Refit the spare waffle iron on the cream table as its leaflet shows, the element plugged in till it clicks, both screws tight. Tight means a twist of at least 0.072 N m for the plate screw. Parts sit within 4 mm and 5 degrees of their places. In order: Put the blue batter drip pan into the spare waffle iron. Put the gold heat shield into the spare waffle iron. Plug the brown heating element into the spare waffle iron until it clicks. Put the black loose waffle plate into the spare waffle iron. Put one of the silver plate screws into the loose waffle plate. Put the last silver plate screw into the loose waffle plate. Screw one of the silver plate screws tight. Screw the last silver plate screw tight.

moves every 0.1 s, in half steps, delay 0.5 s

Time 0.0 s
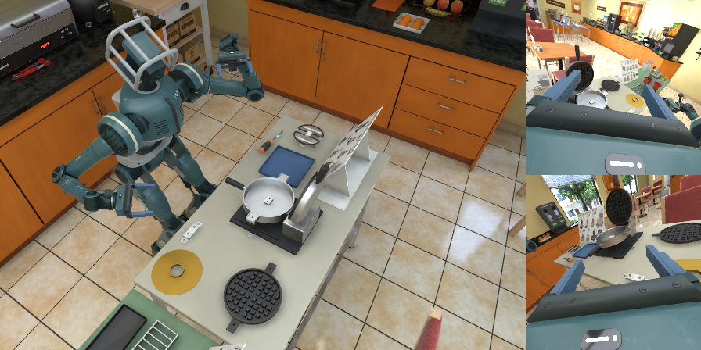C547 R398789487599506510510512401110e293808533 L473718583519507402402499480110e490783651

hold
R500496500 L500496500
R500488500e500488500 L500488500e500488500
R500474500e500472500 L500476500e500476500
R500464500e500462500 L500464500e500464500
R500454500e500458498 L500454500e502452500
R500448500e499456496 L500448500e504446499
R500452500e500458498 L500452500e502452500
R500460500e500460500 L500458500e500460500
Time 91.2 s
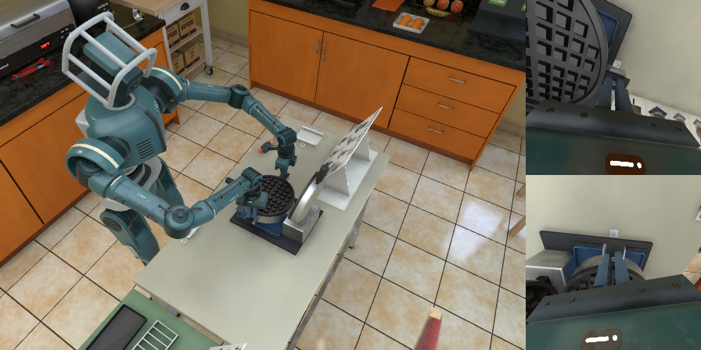C547 R490809482500600500405500532008e435748431 L522808534500600500548500588008e474749592

R504500499500610498500 L500500502498610502500
R504498499500610498500e497512504 L500500502498610502500
R504498499500610498500 L500500502500610500500
R504498499500612498500 L502500502500612500500
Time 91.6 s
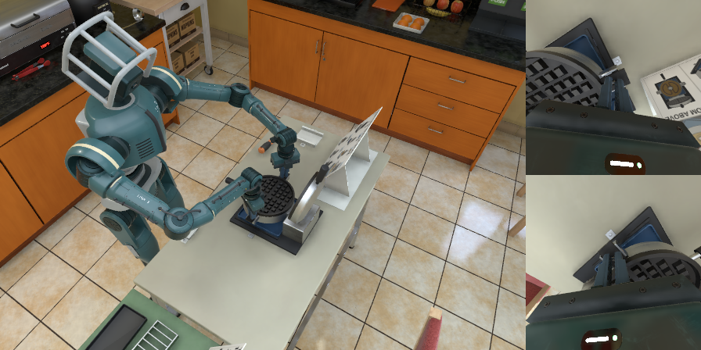C547 R490809482500600500460500592008e434751432 L522808534500600500597500523008e474747593

R504498499502612498500 L502500502500610502500
R504498499502610500500e495516507 L502500502500610502500
R504498499500610500500 L502500502498610500500
R504498499500610498500 L502500500498610500500e503486504
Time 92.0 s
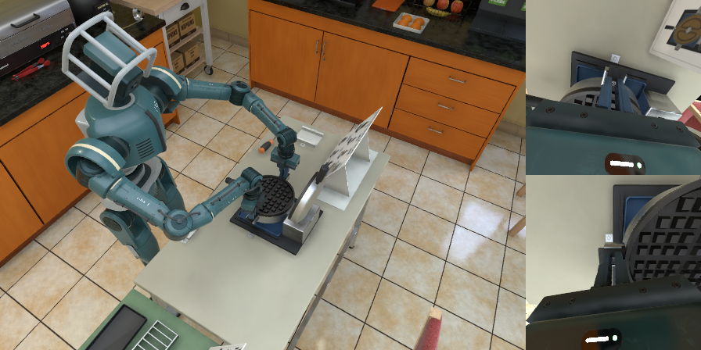C547 R490809482499600500541500591008e433755433 L522808534500600499582500443008e475745593

R504498497500602498500 L502500500500602500500
R504498497500564500500 L502500500500564500500
R504498497500524500500
R504498499500504498500
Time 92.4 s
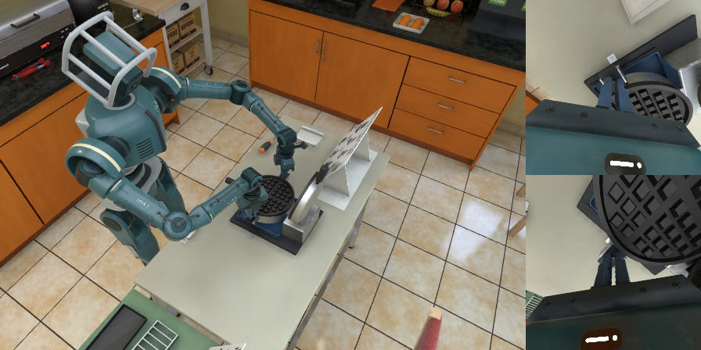C547 R490809482499600500595501530008e432759435 L522808534499600500513500401008e475744593

L502500500500500500500
hold
R500500500500500500500
hold
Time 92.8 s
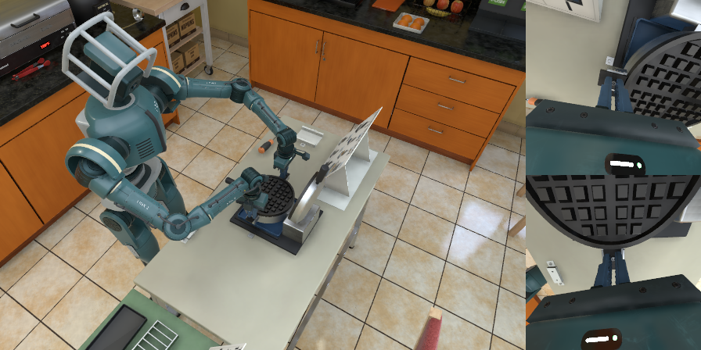C547 R490809482499600500593501463008e430763438 L522808534500600500447500415008e476742593

hold
hold
R502500500500478498510 L502500500500480498510
R504498499500454498506 L502500500500456498506
R504498499500426500500 L500500500500428500500
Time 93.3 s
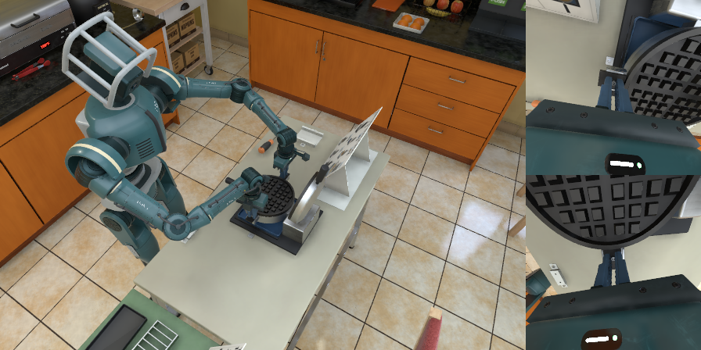C547 R490809482499600500592501460008e430763438 L522808534500600500445500416008e476742593

R504498497500402500500 L500500500500402500500
R504498497500392498500 L500500500502392498500
R504498499500390498500e508474487 L500500500502390498500e500502500
R500500500498388500500 L500500498502390500500
R498500502500388500500 L500500500500390500500
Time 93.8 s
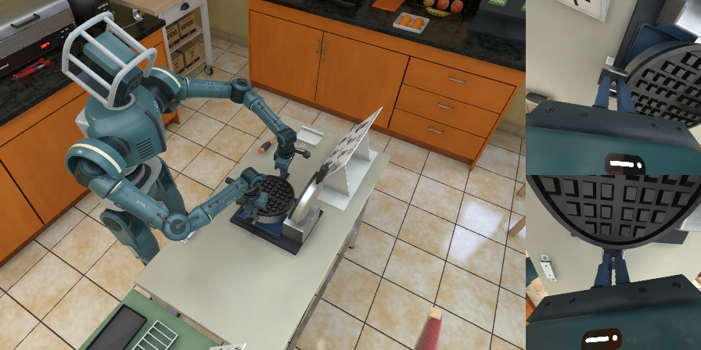C547 R490809482500600500598500483008e430762437 L522808534500600500466500406014e476742593

R498500502500390500500 L498502500500390498500
R500500500498390500500 L500500500502390498500
R500500500500390500500e507478493 L500500500502390498500e500502498
R500502500500390500500 L500500500502390500500
